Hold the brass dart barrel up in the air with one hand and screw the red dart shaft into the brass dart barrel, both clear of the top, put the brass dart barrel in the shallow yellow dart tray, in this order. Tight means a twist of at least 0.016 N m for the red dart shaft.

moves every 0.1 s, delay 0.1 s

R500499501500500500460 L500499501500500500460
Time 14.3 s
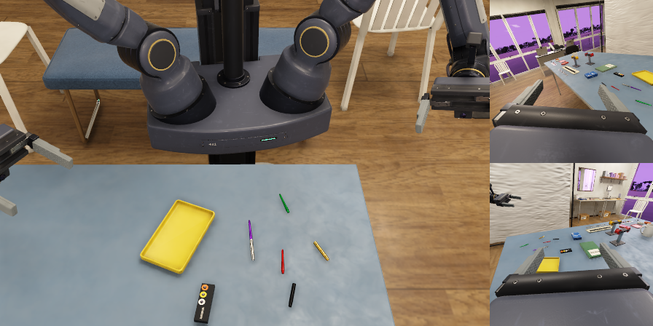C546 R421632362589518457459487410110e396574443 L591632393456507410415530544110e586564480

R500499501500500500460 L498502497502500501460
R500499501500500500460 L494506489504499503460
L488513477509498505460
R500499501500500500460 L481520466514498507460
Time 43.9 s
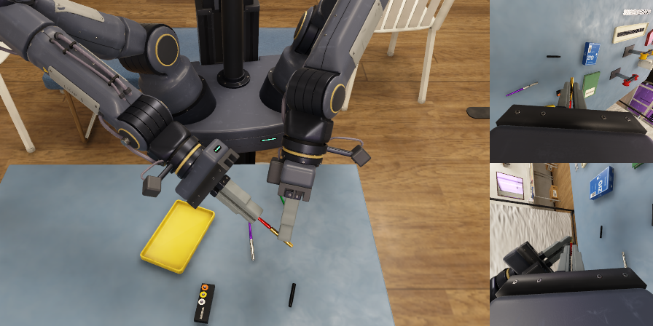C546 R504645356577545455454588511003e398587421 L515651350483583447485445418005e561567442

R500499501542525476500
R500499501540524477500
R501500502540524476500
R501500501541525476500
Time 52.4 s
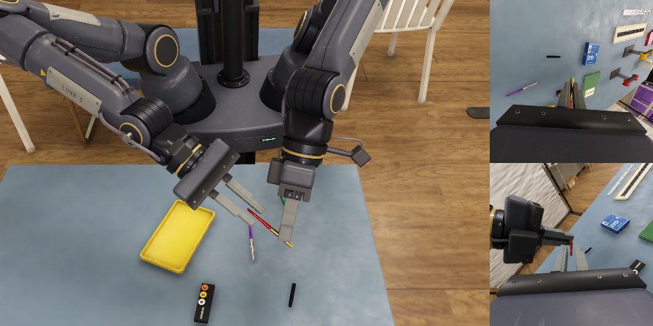C546 R504645356577546455439531427014e395592419 L515651350483583447485445418005e561567442

R501499501492495505500
hold
hold
R500499501501501499486
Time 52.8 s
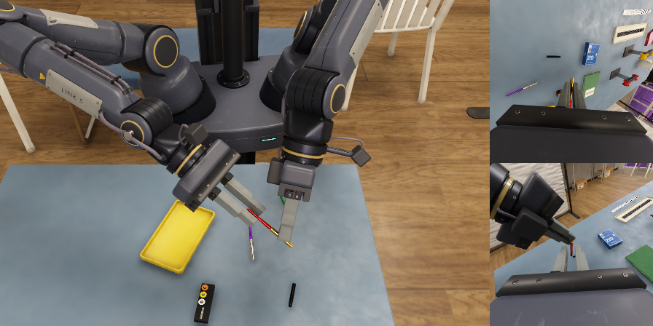C546 R505645356577546455447506415014e393596417 L515651350483583447485445418005e561567442

hold
R501500501500500500500
R501500501
hold
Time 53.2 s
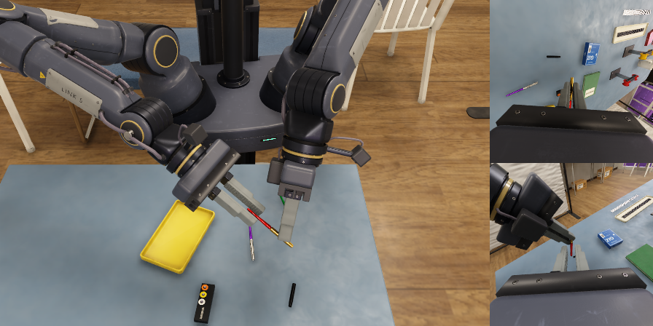C546 R505645356577546455446507416009e393595417 L515651350483583447485445418005e561567442

hold
R500499502502502498500
R500499502517510490500
R501499502533519481500
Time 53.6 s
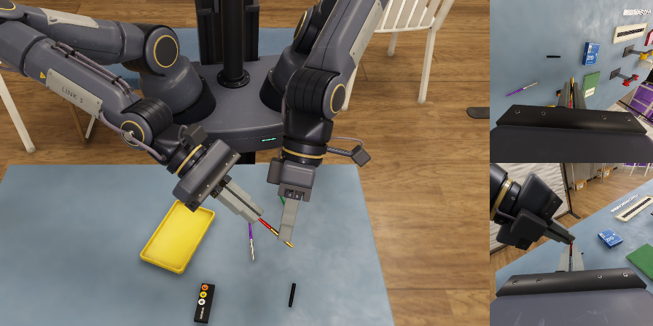C546 R505645356577546455446508417003e394594418 L515651350482583447485445418005e561567442

R501499501539524477500
R501499501540525476500
R500499501541524476500
R500500501541524476500
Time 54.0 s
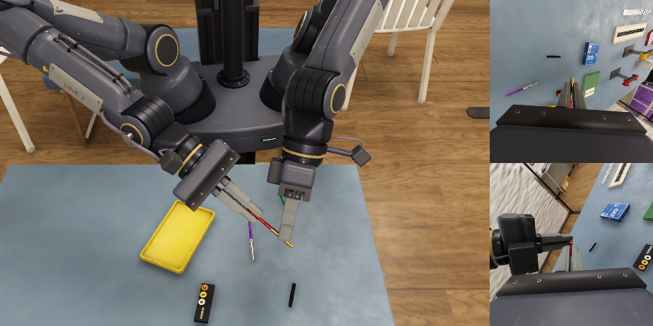C546 R505645356576546455436564458003e397588420 L515651350482583447485445418005e561567442

R500500501541525476500
R500499502541525476500
R501499502541524476500
R501500501541525476500
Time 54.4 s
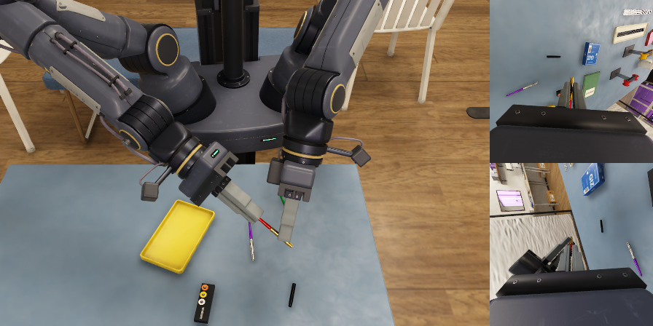C546 R505645356577546455463589528003e399586421 L515651350482583447485445418005e561567442

R500500501541525476500
R500499501541524476500
R500499501541524475500
R501499501541525476500
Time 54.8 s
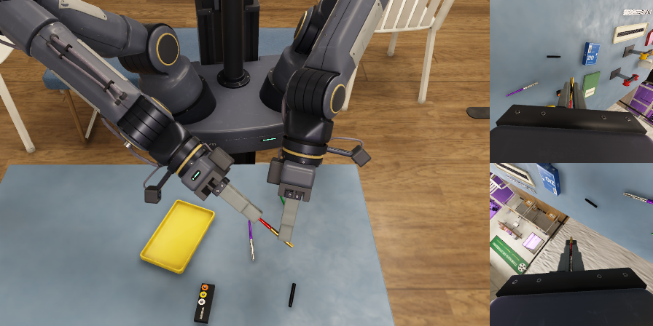C546 R505645356577546455513557581003e400585421 L515651350483583447485445418005e561567442

R501500502541524476500
R500500502541524476500
R500500501541524476500
R500499501540524476500
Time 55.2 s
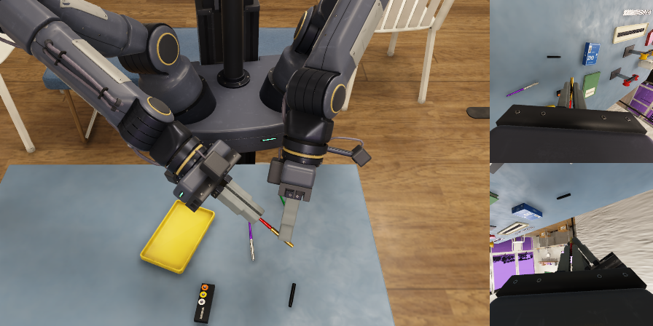C546 R505645356577546455555489583003e401584421 L515651350483583447485445418005e561567442

R500499501540524477500
R501499502541524476500
R501500502540524476500
R501500501541524476500
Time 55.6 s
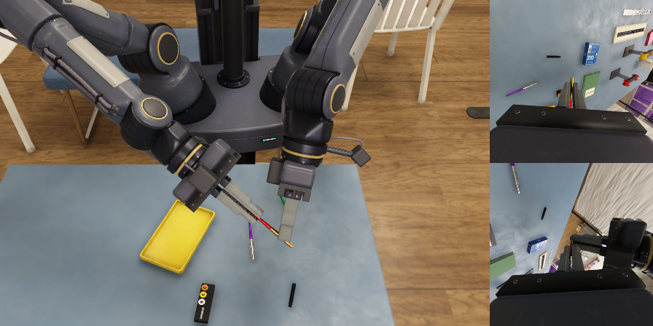C546 R505645356576546455564434540003e402582422 L515651350483583447485445418005e561567442

R500500501541524476500
R501499502540524476500
R501499502540524476500e507493502
R501499501540524476500
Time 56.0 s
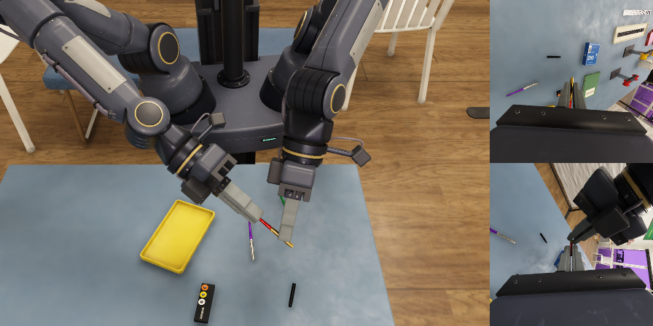C546 R505645356576546455529413461003e403581422 L515651350483583447485445418005e561567442

R501499501540524476500
R500500501540524476500
R501500501540524476500
R501500501541524476500
